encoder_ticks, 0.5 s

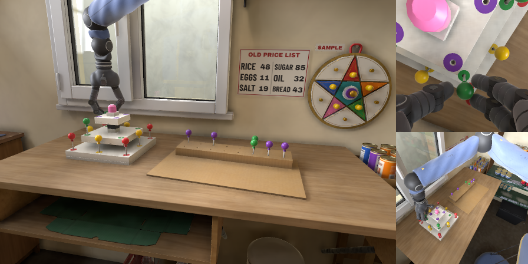R joints 105 11 -113 86 -67 12 53, 845 63 992, 8 4 -100, -39 92 1, 22, tips 0 -23 177, 15 22 178, -15 22 178. Torso joints 740. Base. Camera -104 -498 1196, 95 17 -26, 19 -98 2
3243,2178,757,3032,1288,2182,2650,22,0,-23,177,15,22,178,-15,22,178,740,0,0,2048

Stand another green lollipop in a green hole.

3295,2226,772,3067,1252,2223,2627,28,0,-26,177,15,25,178,-15,25,178,740,0,0,2048
